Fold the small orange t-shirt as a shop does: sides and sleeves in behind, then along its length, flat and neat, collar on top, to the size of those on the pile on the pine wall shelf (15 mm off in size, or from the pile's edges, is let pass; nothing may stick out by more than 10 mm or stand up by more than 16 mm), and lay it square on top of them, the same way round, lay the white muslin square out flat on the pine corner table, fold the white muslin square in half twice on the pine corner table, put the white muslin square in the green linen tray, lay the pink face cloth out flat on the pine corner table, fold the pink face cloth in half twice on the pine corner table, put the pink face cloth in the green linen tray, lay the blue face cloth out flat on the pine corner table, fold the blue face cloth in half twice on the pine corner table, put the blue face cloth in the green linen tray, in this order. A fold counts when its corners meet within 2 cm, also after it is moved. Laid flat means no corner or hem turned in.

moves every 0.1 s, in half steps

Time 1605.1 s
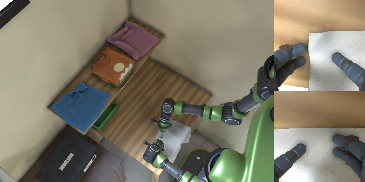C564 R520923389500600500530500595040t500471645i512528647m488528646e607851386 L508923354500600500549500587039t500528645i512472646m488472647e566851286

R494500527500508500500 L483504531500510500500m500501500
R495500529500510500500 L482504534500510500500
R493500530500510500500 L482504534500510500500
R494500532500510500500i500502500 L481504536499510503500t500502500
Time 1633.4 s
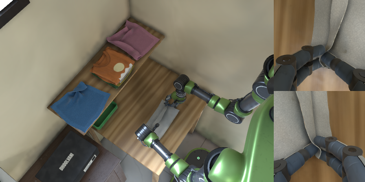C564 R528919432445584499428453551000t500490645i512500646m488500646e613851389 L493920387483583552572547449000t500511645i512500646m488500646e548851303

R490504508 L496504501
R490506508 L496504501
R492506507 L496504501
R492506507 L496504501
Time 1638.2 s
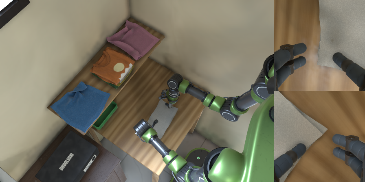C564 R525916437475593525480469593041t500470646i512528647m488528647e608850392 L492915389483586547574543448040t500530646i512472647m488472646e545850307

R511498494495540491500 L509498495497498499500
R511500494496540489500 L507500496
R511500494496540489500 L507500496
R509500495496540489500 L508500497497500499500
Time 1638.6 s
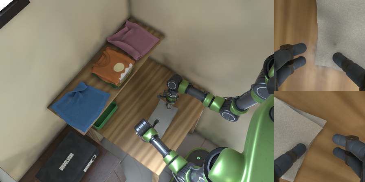C564 R527916436486595527499472596041t500470646i512528647m488528647e607850392 L493915388483587546574542448040t500530646i512472647m488472646e546850306

R509500495497540491500 L508498497
R511498494497540491500 L508498497496500499500
R511498494497540491500 L509498497
R510500492496540489500 L509500497
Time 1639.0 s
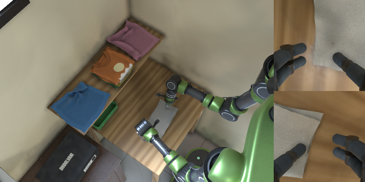C564 R529916436497596527518474595041t500470646i512528647m488528647e607850392 L494915388484588545574541447040t500530646i512472647m488472646e546850306

R510504492494542489500 L509504495497498499500
R510510492495540491500 L507510496
R508516493497532492500 L505518496
R507520496498522494500 L506522498
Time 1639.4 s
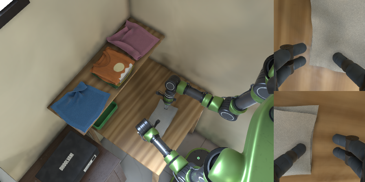C564 R530918435508597524537474589041t500470646i512528647m488528647e606850392 L496917387484589544575540447040t500530646i512472647m488472646e546850306

R505520496 L504522499498500501500
R503520497499506498500 L502520499
L501514497
L501508497500500500500
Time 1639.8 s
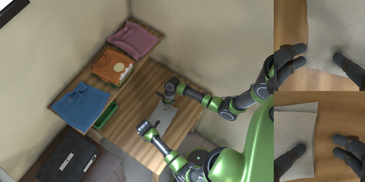C564 R531921434511597523541474588041t500470646i512528647m488528647e605850392 L496920387484589543575539447040t500529646i512472647m488472646e546850307

R502502499
hold
hold
Lt500501500
R500500500t500500499 L501502497500498500500
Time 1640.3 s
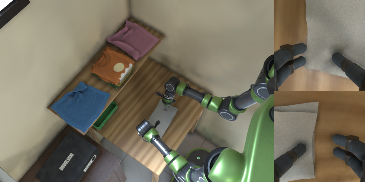C564 R531921434511597523541474587040t500471646i512528647m488528647e605850392 L496920387484589543575539447039t500528645i512472647m488472646e546850307

R496500499503492501500 L508500491500492500500
R492500501503484501500 L516500484500484500500t500502500
R487498500505478502500 L524500477497478499500
R485498499505476502500 L529500473497476499500
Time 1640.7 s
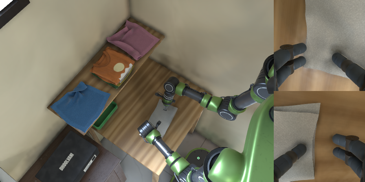C564 R530921435509596525536474590040t500471645i512528647m488528647e605850393 L497921385482589541579539452039t500528645i512472647m488472646e548851304

R482498498505472502500t500500501 L531502473497474499500
R480498498505470502500 L531500475497472499500
R478498497505468502500 L533502474497470499500
R476498498505468502500 L536500475497468499500t500503501
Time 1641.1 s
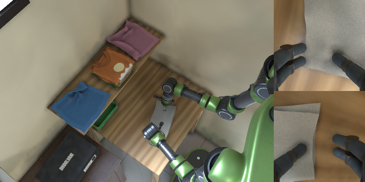C564 R526921435503596529520471594039t500472645i512528647m488528647e603849393 L503921381476590536586537465039t500528645i512472647m488472646e552851299

R473498496503466503500t500499500 L538500474499466498500
R471498495504464505500 L540500474499464496500
R468498492504460505500t500498500 L542502475499460496500
R467498490506458506500 L545502476497458497500
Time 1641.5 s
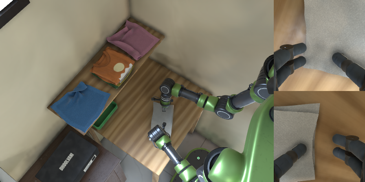C564 R521921434495595531501469595040t500471645i512528647m488528647e600849394 L508921377470591530592536483039t500529645i512472647m488472646e557852294

R465498489506456506500 L547502478497458497500
R464498487506456506500 L550502479497456497500
R461498484504454507500 L551502483499456496500
R462498481504454507500 L550502485499454496500t500504501
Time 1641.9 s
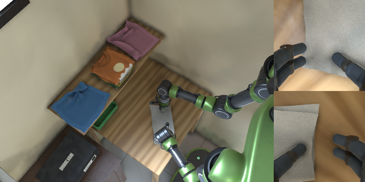C564 R515921432484594531480466592040t500471645i512528647m488528647e598848394 L516921374466592521594534504039t500528645i512472647m488472646e560852288

R461498479503452508500 L551502487498454494500
R462498475503452508500 L552502491498454494500
R463498472503454508500 L552502493500454494500
R467498471503454508500t500499501 L551502495501456496500
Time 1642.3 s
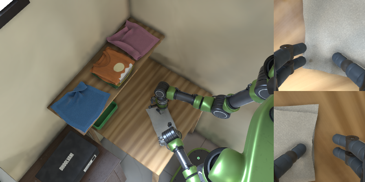C564 R508920428473592527458463583040t500471645i512528647m488528647e595847394 L523921372465593511591531527039t500529646i512472647m488472646e562851284

R471498470503456508500 L549504496501456496500
R472498467503456508500 L548504498501458496500
R474500467501458508500 L544504500501460496500
R476500466501460508500t500499500 L542502500501462496500
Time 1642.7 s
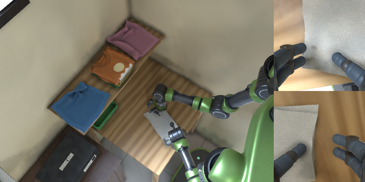C564 R504920423463591520442461571040t500471646i512528647m488528647e593847394 L530921372465594503583529547039t500528646i512472647m488472646e561851281

R478500465500462506500 L539502502501464496500t500505501
R482500466500466506500 L537502502501466496500
R485498467500468506500 L535502503499468496500
R487498467500470506500t500498500 L535504503499470498500
